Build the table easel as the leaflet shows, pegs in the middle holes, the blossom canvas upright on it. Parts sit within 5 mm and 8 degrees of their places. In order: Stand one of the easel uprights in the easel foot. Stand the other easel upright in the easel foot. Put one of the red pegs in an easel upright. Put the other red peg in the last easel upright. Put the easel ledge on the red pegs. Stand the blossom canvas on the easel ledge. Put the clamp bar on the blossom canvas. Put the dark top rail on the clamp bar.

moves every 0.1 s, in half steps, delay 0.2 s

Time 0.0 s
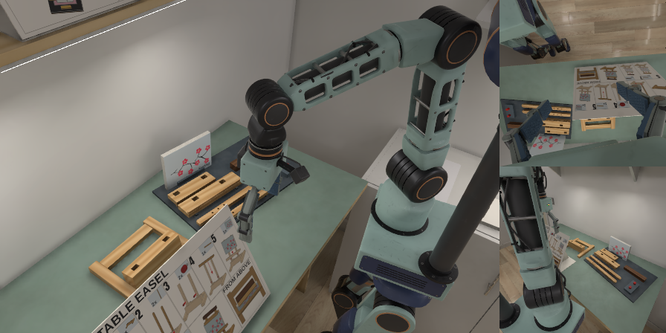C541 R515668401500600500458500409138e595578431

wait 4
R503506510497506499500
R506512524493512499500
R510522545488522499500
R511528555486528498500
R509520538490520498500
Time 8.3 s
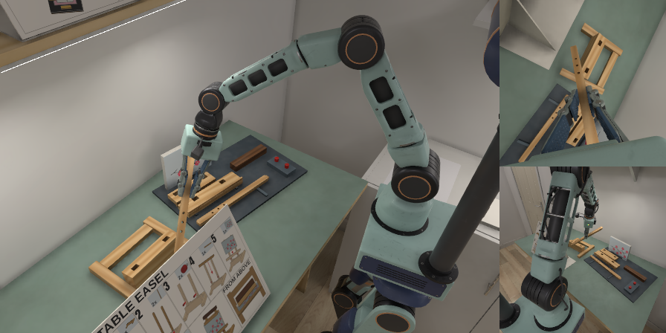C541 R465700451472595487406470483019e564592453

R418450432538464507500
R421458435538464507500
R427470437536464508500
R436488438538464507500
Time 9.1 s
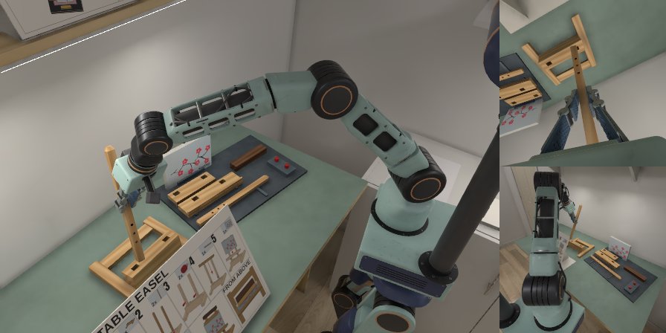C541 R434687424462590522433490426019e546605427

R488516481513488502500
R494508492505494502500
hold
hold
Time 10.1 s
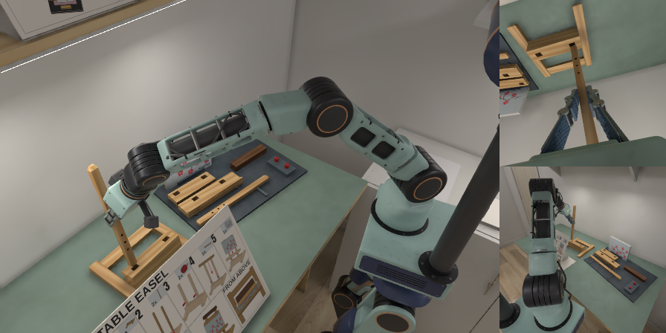C541 R429691418456585529444499417019e543610419

R501504502
R501506502
R499508503e495504507
R499508503502500499500
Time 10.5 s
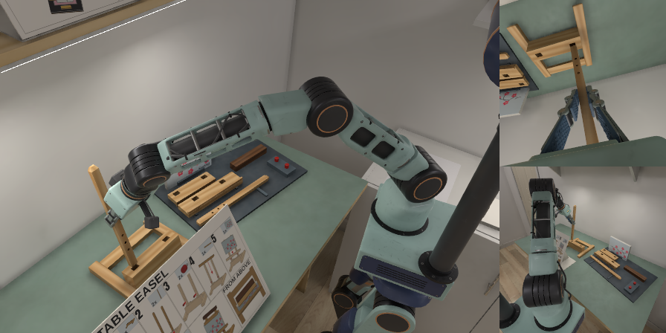C541 R429692419456585529444499417019e543610419

R499508503
R502508499
R502510499
R502510499
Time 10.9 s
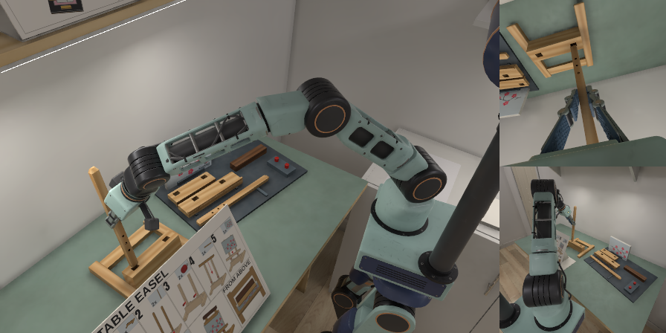C541 R429694419456585530444500417019e542611420

R504510498
R504510498
R502510499
R502512499
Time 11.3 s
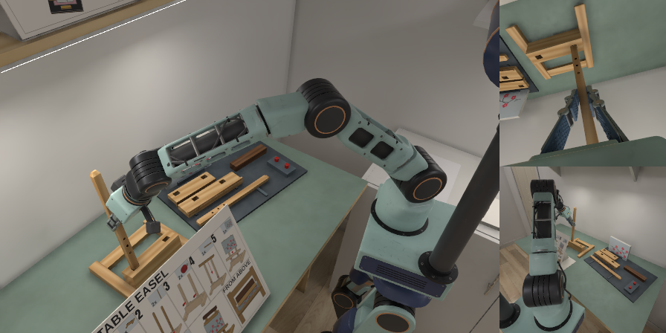C541 R430696419456585529444500417019e542611420

R502512499
R503510501
R503510501
R503512501
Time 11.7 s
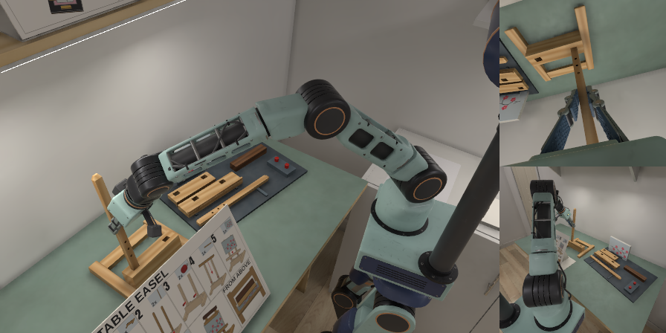C541 R430699418456585529444500417019e542611419

R502510499
R502510499
R503510501
R503512501
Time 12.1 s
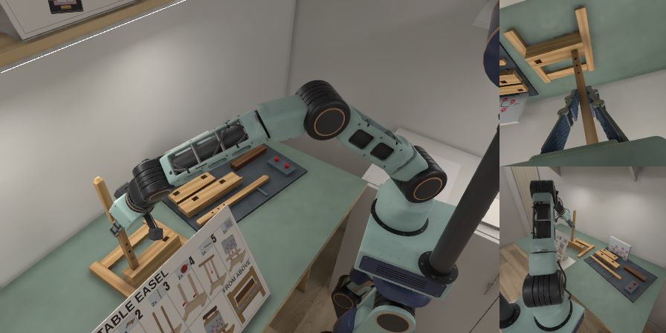C541 R431701418456585529444500417019e542612419

R502510499
R502512499
R502512499
R502512499
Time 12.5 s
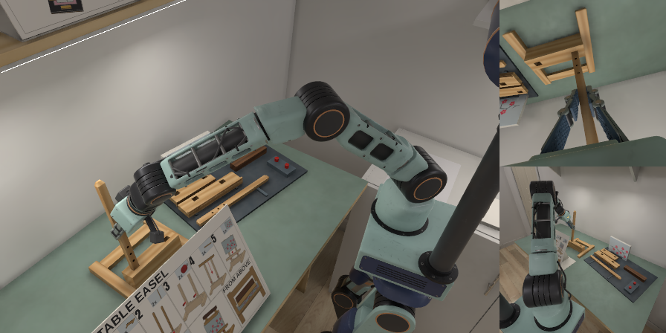C541 R431704418456585529444500417019e541612419

R502512499
R503512501
R503510501
R502508499
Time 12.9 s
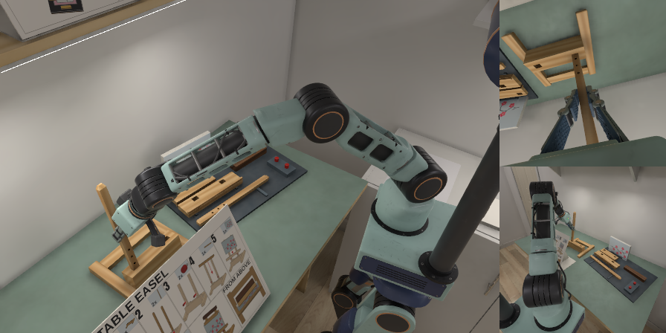C541 R431706418456585529444500417019e541613418

hold
R500506500
hold
hold
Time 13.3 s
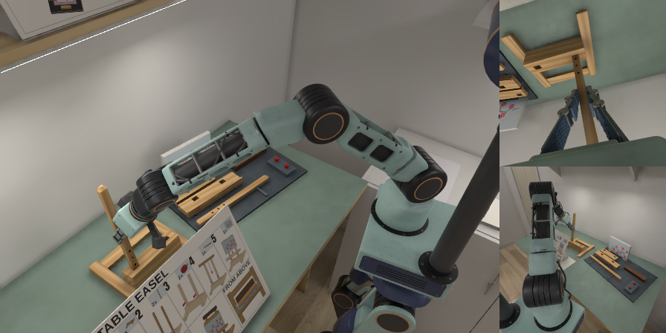C541 R432707417456585529444500417019e541613418

R501504502499500498513
hold
hold
hold
hold
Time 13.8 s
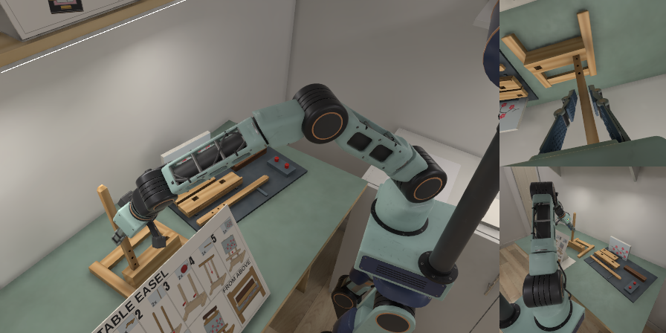C541 R432707418456585529444500417032e541613418

hold
R503494496
R506486495
R514476493
R520466492
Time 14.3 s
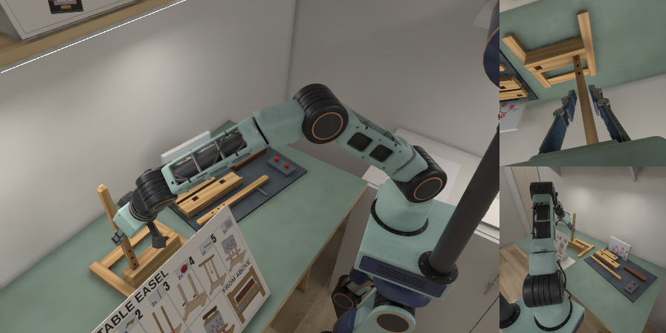C541 R432707417457585529444500417032e541613418

R531456495493506499500
R545454504487512496500
R557458522478520493500
R565464534469526493500
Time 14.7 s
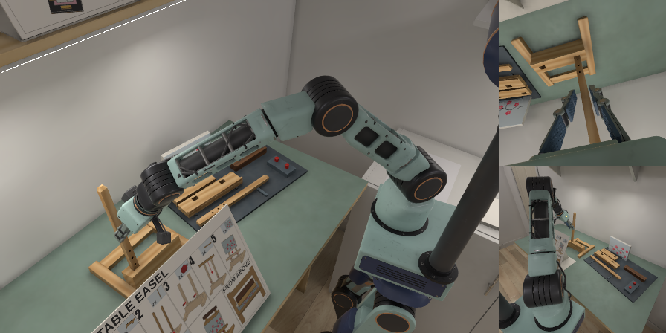C541 R436700416457586528443498418032e546607419

R568476548464532492500
R571490558461534491500
R567508569461534491500
R566520579461534491500
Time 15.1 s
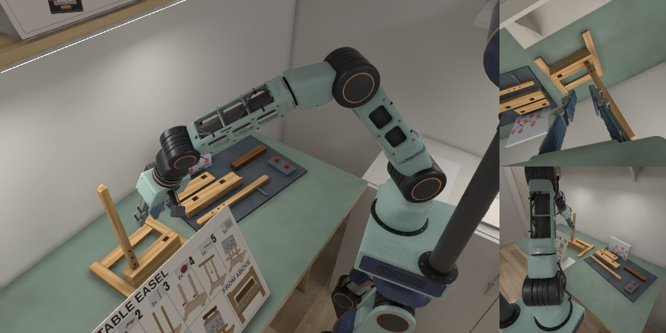C541 R450692422465592517429485432032e555597428

R562532585461534491500
R561538592462534493500
R561542595462534493500
R560542593463534494500
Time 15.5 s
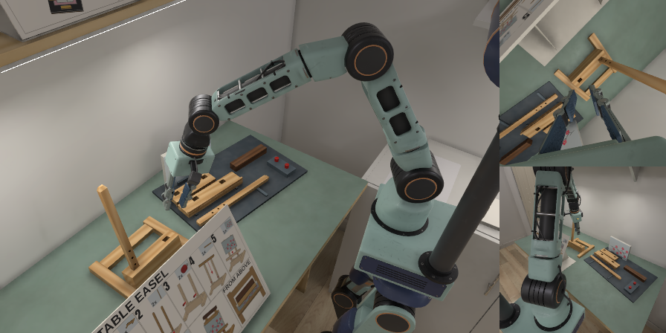C541 R466697441472596495412473462032e565590446

R561540597463534494500e522506581
R562534594463532494500e523510583
R565532595463532494500e525512582
R565530590464534496500
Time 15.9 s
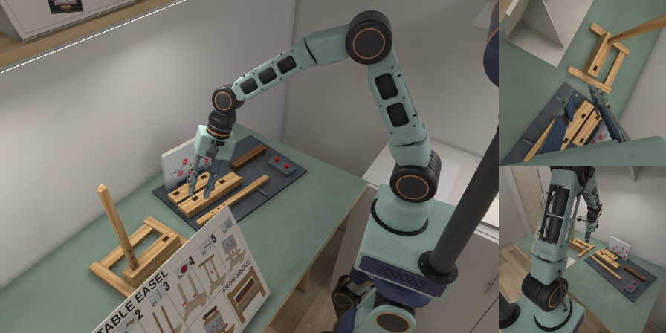C541 R478704458472594479405469490032e569590458

R566530588462534497500
R566532583462534497500
R564536579462534497500
R560544572462534497500
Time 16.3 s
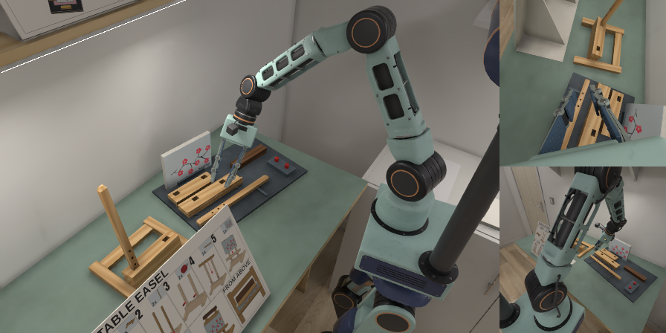C541 R494712480465584459407475526032e576595479

R557556570462534500500
R552564565462534501500
R544566558466530500500
R536560547470526500500
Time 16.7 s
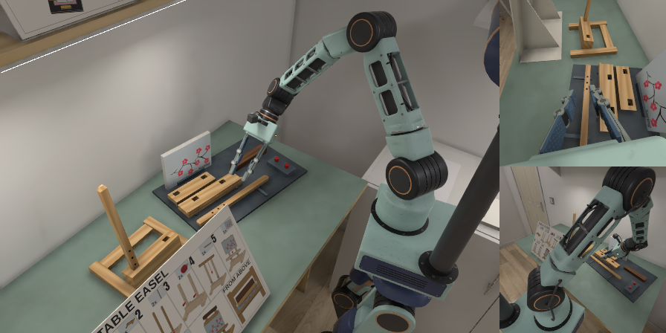C541 R505720494456573448415485551032e581603493

R524546533479518499500
R516530521488512499500
R507516510496506500500
hold
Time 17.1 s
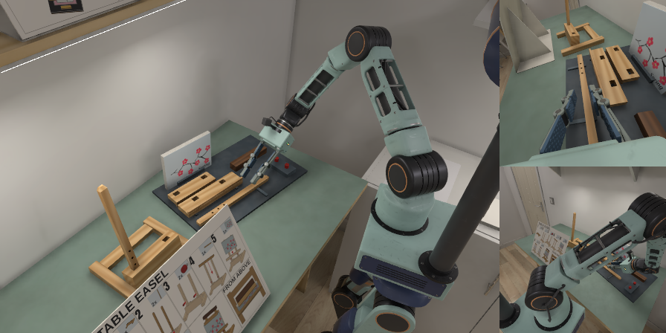C541 R513733504445560442427498568032e585618508

hold
hold
hold
hold
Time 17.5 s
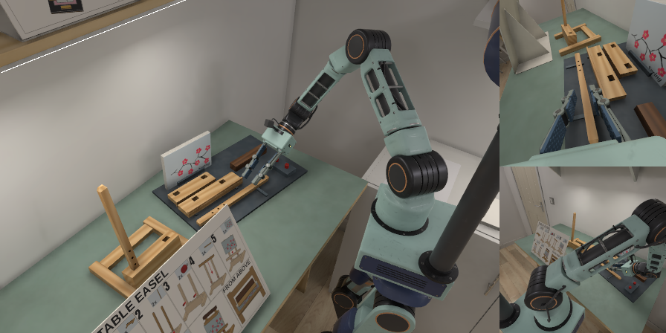C541 R514735505443559442429500570032e586620510

R500506500
R499514498
R499526498
R500532500
R502536499
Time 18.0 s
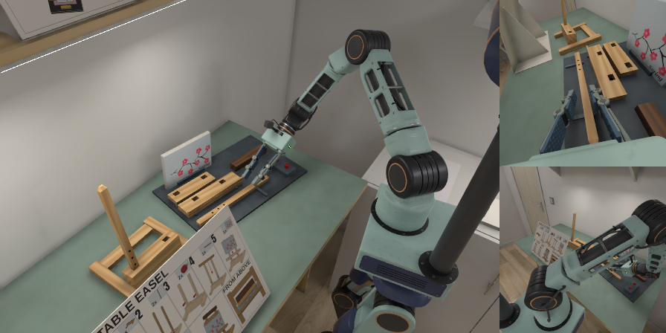C541 R514737505443559443429500570032e586622511

R500534500
R500526500
R500516500
R500508500
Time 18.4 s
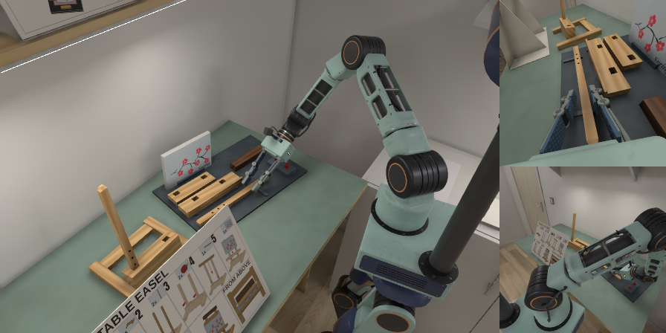C541 R514744505443559442429500570032e585626513

R500502500
hold
R500500500500500500468
R500500500
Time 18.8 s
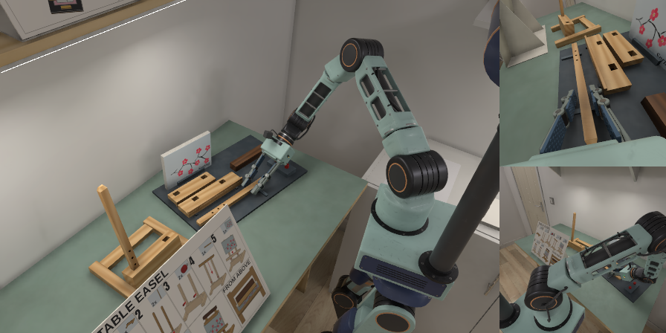C541 R514746505443559443429500570032e585628514

hold
hold
hold
hold
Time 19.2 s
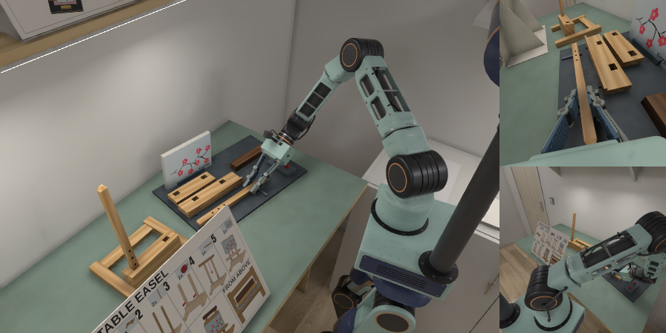C541 R514746505443559443429500570019e585628514

hold
hold
R500494500
R500486500
R496472497502498499500
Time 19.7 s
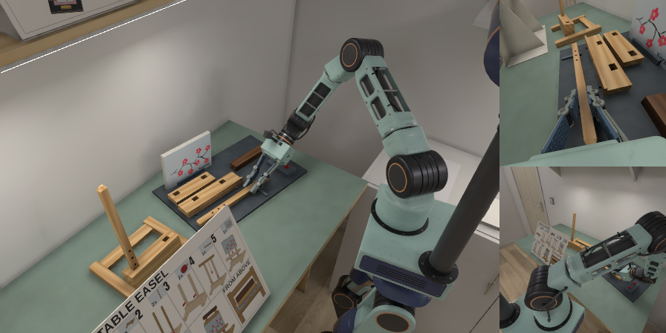C541 R514745505443559443429500570019e585628514

R493458495504496500500
R485438488512488501500
R476424479517480502500
R463414467526472502500
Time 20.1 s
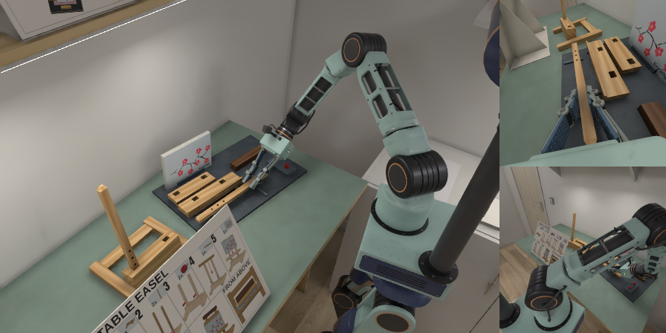C541 R513739504445561443427498569019e584623511

R453412461531468504500
R446414456536464504500
R442422454538462503500
R438432451538462503500
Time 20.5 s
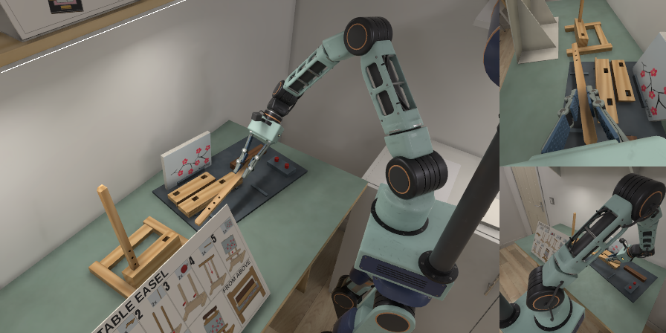C541 R503718496457574448413482546019e579603493

R435436448536464504500
R428440445537464506500
R427444441537464506500
R422444437537464506500
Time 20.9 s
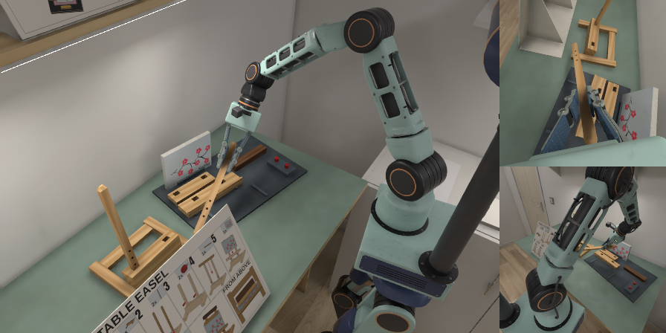C541 R491705487467585458405472517019e575596480

R418440434537464506500
R418440432534466505500
R417440431534466505500
R418442432534466505500
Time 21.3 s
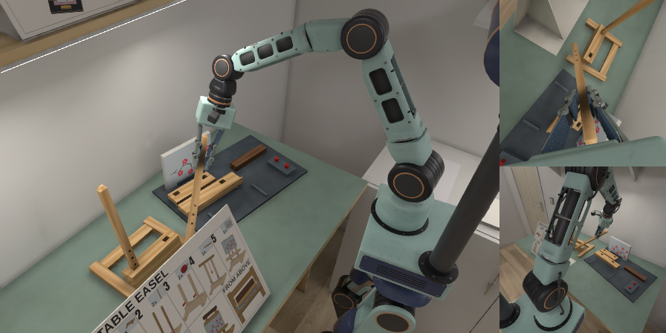C541 R471691471475594478407470479019e567592462

R420442433535466507500
R426448435535466507500
R432454438538464507500
R445472450538464507500
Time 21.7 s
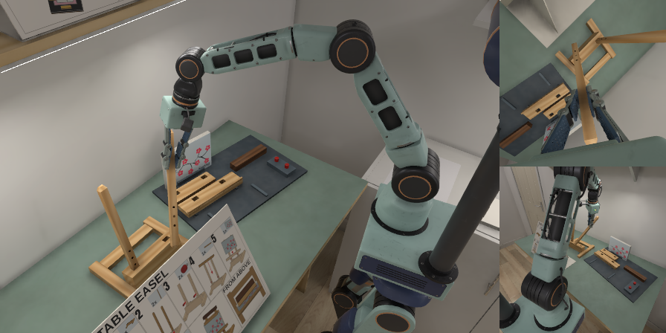C541 R456680459475597494416476452019e560594454

R458484459537464506500
R472498472532468506500
R481506481530472505500
R491510487522480502500
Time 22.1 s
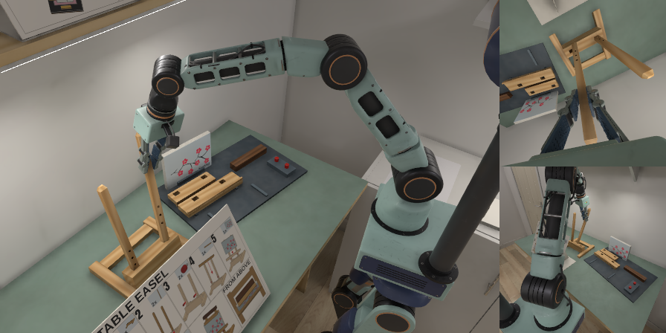C541 R445675448471595514433490426019e553598443

R496508493513488502500
R499504498505494502500
hold
hold
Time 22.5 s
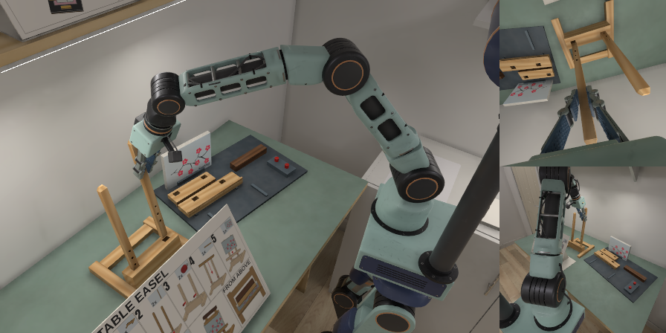C541 R442677446466591523444500417019e553598438

R502500499499500498500
hold
hold
hold
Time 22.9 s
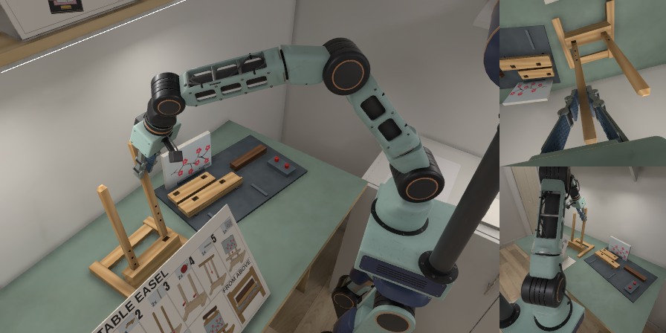C541 R443677446467592523444500417019e553598438

R500502500
R501504502
R501506502
R503508501500498500500e500502509
R504510498
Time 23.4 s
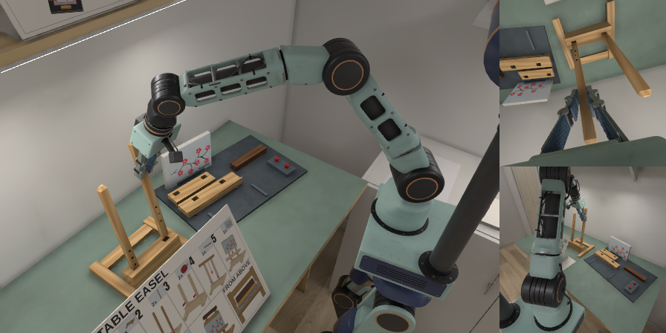C541 R443677446467592523444500417019e553598438

R504510498
R502508499
R502510499499500498500
R502512499
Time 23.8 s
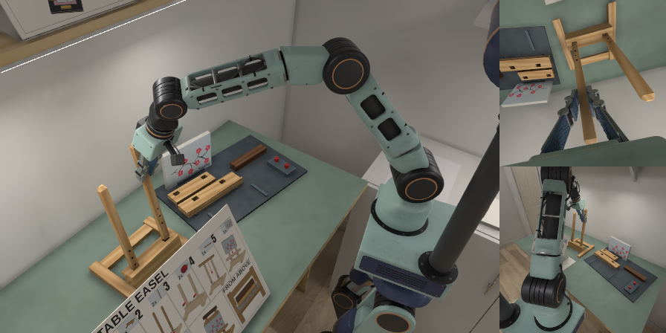C541 R443679446467592522445500417019e553598439

R502510499
R504510498
R504512498
R504516498
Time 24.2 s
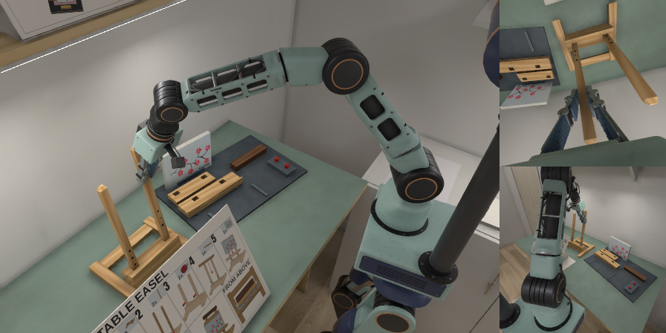C541 R444681446466592522445500417019e553598439

R504522498
R498494501
R496480502500500500500
hold
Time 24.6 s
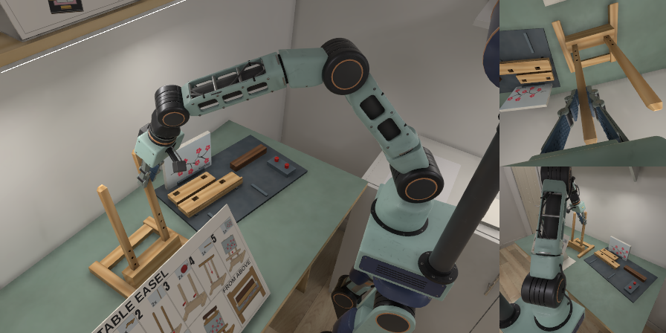C541 R444684445467592522444500417019e553598439

hold
hold
hold
R500498500
R500496500
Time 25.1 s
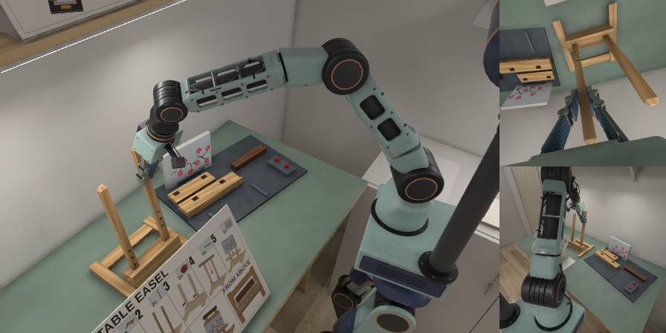C541 R444681446467592522444500417019e553598439

R498496501502498499500
hold
R500504500
R500508500
R502510499
